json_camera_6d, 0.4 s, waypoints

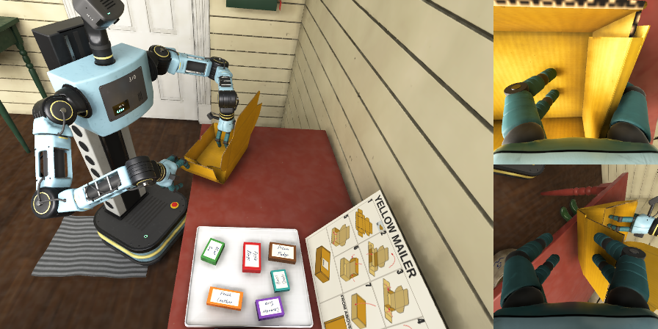R -239 34 974, 24 7 97, 34 -94 -1, 58, tips 18 -40 132, 19 34 131, -19 35 131, -19 -34 131. L -89 -106 1243, -5 68 73, 38 -66 65, 54, tips 19 36 131, 19 -35 131, -19 -35 131, -19 36 131. Base. Camera 1594, 8 -72 -69
{"right": {"position": [-0.239, 0.034, 0.974], "rotation": [-0.909, -0.336, 0.248, 0.344, -0.939, -0.013], "gripper": 0.058, "thumb": [0.018, -0.040, 0.132], "index": [0.019, 0.034, 0.131], "middle": [-0.019, 0.035, 0.131], "ring": [-0.019, -0.034, 0.131]}, "left": {"position": [-0.089, -0.106, 1.243], "rotation": [-0.923, -0.313, 0.224, 0.381, -0.659, 0.648], "gripper": 0.054, "thumb": [0.019, 0.036, 0.131], "index": [0.019, -0.035, 0.131], "middle": [-0.019, -0.035, 0.131], "ring": [-0.019, 0.036, 0.131]}, "base": [0.000, 0.000, 0.000]}

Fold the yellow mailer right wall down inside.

{"right": {"position": [-0.225, 0.015, 0.977], "rotation": [-0.918, -0.321, 0.232, 0.331, -0.944, 0.005], "gripper": 0.086, "thumb": [0.018, -0.048, 0.131], "index": [0.019, 0.055, 0.130], "middle": [-0.019, 0.050, 0.130], "ring": [-0.019, -0.048, 0.131]}, "left": {"position": [-0.090, -0.101, 1.248], "rotation": [-0.923, -0.315, 0.223, 0.382, -0.671, 0.636], "gripper": 0.059, "thumb": [0.018, 0.036, 0.131], "index": [0.019, -0.040, 0.132], "middle": [-0.019, -0.039, 0.132], "ring": [-0.019, 0.036, 0.131]}, "base": [0.000, 0.000, 0.000]}
